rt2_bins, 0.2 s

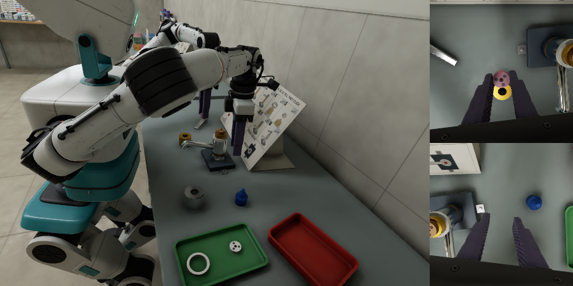R 463 -63 148, 4 0 -100, 0 -100 0, 40. L 368 179 141, 0 -1 -100, 32 -95 1, 27. Base. Camera 329 -649 530, 10 84 -53, 99 -6 9

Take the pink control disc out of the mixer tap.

0 117 168 139 128 124 158 176 112 160 101 128 128 151 255 128 128 128
